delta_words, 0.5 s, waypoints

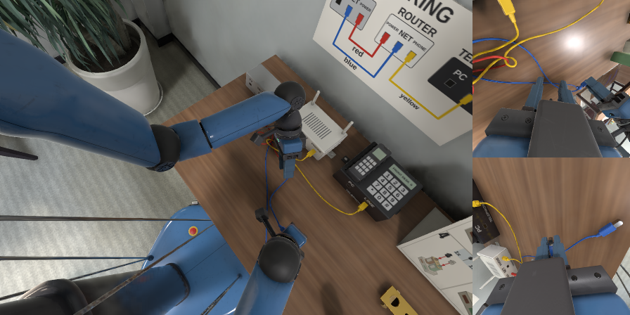R 143 684 45, 29 92 26, -67 39 -63, 12. L 146 658 228, 10 86 -51, 13 -51 -85, 33. Base. Camera 754, 0 93 38, 100 0 0

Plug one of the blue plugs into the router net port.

R right 13 up 7 away 60 tipaway 14 ccw 32 tipright 8 close 12 L left 13 up 7 near 67 tipnear 14 cw 12 B500500500
